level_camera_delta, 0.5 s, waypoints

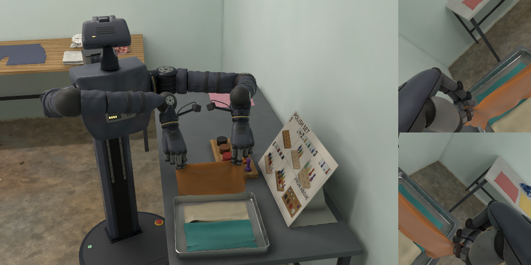R -74 804 1150, 0 100 0, 28 0 -96, 0, tips 17 34 123, 24 46 124, 6 44 124, -10 43 56, -22 42 51. L 119 802 1177, 0 100 1, 0 -1 100, 0, tips 15 -41 122, 24 -53 124, 7 -53 124, -10 -43 56, -22 -42 51. Base. Camera 1070, -1 50 86, 100 1 0

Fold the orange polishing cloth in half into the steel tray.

R501499501500500500500t500517494i496493496m499494496r500500500l500500500 L501500501500500500500t502486494i498506497m499506497r500500500l500500500 B500500496
